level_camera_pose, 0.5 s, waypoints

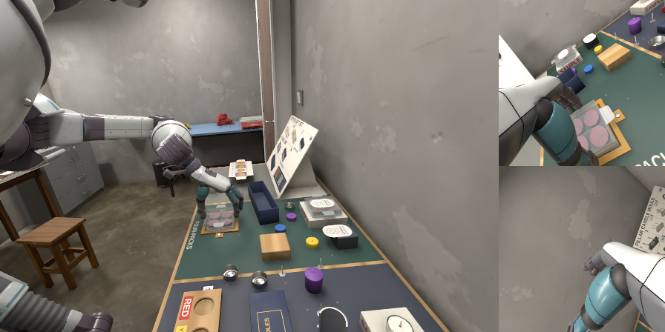R 39 -121 326, 73 5 68, 66 21 -72, 119, tips 21 -14 152, 30 130 154, 6 130 155. L -132 400 655, -2 100 2, -100 -2 -5, 90, tips 21 -4 153, 30 -114 154, 6 -114 154. Camera 438, -3 34 94, 100 8 0
R510470332573505568566521428119t500500500i500500500m500500500 L467600414498600502400498495090t500500500i500500500m500500500

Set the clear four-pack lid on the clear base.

L467602414498600501400498495075t501493501i500505501m500503500
